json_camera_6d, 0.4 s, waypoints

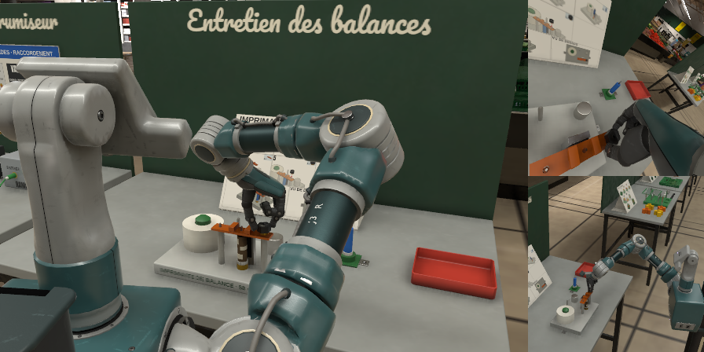R 0 99 999, 0 94 34, 94 -12 33, 14, tips 14 26 125, 15 67 126, 7 44 74, -10 40 66, -22 39 60. Base. Camera 572, 0 -94 -33
{"arm": {"position": [0.000, 0.099, 0.999], "rotation": [-0.350, -0.322, 0.880, 0.937, -0.117, 0.330], "gripper": 0.014, "thumb": [0.014, 0.026, 0.125], "index": [0.015, 0.067, 0.126], "middle": [0.007, 0.044, 0.074], "ring": [-0.010, 0.040, 0.066], "little": [-0.022, 0.039, 0.060]}, "base": [0.000, 0.000, 0.000]}

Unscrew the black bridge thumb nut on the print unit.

{"arm": {"position": [-0.001, 0.101, 0.997], "rotation": [-0.658, -0.255, 0.709, 0.753, -0.217, 0.621], "gripper": 0.000, "thumb": [0.017, 0.041, 0.120], "index": [0.017, 0.052, 0.121], "middle": [0.007, 0.044, 0.070], "ring": [-0.010, 0.040, 0.062], "little": [-0.020, 0.039, 0.055]}, "base": [0.000, 0.000, 0.000]}
